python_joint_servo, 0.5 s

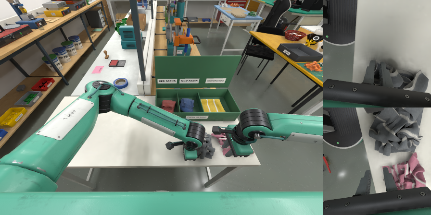R joints 90 71 -110 143 -106 78 -17, 345 -284 105, 1 0 -100, 100 1 1, 28. L joints 78 -1 -108 105 71 -77 21, 366 -122 13, 5 0 -100, 100 0 5, 12. Torso joints 692. Base. Head 0 49. Camera 132 -2 630, 66 0 -75, 0 -100 0
right.servo_j([1.579, 1.243, -1.922, 2.488, -1.854, 1.360, -0.303])
right.gripper.move(0.028)
left.servo_j([1.366, -0.022, -1.884, 1.836, 1.238, -1.351, 0.364])
left.gripper.move(0.012)
torso.move(0.692)
base.move(0.000, 0.000, 0.000)
head.move(-0.001, 0.849)

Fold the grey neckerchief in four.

right.servo_j([1.580, 1.242, -1.921, 2.488, -1.853, 1.360, -0.304])
left.servo_j([1.365, -0.016, -1.884, 1.827, 1.239, -1.347, 0.357])
left.gripper.move(0.007)
